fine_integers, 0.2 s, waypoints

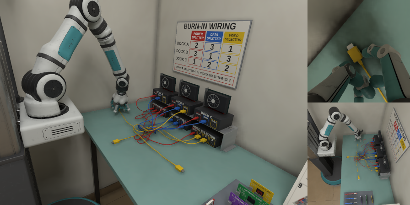R 485 265 818, 8 42 -91, -16 -89 -42, 39, tips 0 28 99, 23 -7 146, 16 22 108, -16 22 108, -23 -7 146. Base. Camera 16 -758 1305, 56 75 -36, 81 -58 6
48459,26467,81796,-26948,2433,-575,3889,0,2835,9949,2276,-749,14633,1579,2212,10818,-1564,2177,10802,-2311,-745,14646,0,0,0

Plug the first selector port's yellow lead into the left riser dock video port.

48476,26492,81420,-26933,2441,-596,3839,0,2782,9976,2272,-796,14641,1571,2209,10821,-1597,2156,10817,-2279,-744,14647,3,3,1
